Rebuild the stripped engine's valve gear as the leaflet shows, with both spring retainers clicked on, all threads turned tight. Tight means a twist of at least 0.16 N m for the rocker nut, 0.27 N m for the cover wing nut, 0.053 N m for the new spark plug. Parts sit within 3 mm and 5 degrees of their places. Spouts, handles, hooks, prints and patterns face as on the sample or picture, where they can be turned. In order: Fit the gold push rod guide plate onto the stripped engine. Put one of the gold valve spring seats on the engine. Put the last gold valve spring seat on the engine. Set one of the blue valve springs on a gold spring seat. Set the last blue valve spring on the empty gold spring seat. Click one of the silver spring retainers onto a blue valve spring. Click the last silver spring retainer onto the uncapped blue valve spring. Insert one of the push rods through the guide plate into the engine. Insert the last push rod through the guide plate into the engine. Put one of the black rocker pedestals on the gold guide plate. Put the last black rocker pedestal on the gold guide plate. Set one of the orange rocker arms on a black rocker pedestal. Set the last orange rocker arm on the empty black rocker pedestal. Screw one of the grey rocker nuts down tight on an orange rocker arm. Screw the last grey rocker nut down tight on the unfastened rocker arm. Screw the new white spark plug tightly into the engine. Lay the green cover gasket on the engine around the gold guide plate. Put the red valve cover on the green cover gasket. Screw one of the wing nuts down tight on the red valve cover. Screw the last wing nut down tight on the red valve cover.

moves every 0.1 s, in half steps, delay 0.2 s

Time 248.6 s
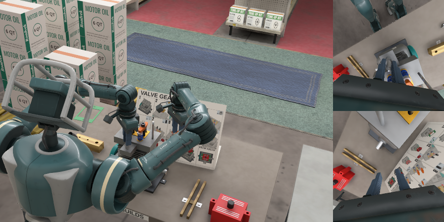C531 R525730582500600500452500588038e538670508 L475724556500600500438500578017e406681585

L500500500500388500500e496474493
L500500500500388500500
L500500500500388500500
L500500500500388500500e494478493
L500500500500388500500
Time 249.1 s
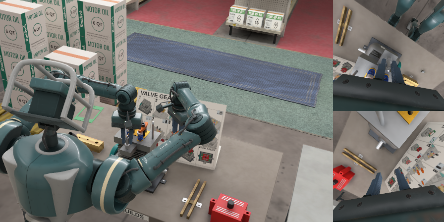C531 R525730582500600500452500588038e538670508 L475724557501600500401501489017e404675583

L500500500500388498500
L500500500500388498500
L500500500500388500500
L500500500500388500500
L500500500500388500500e496472484
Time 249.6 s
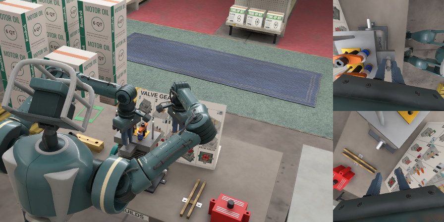C531 R525730582500600500452500588038e538669508 L475724557501600500457501410017e403670581

L500500500500388500500
L500500500500388500500e496468483
L500500500500388498500
L500498500500388498500e495468479
L500500500500388498500
